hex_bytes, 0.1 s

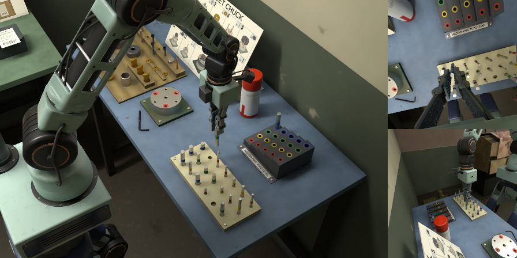R 59 955 890, 0 100 2, 52 1 -85, 9. Base. Camera 1080, 0 74 68, 100 1 0

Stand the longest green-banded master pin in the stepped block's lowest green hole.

91980E808800800800FFF800800800
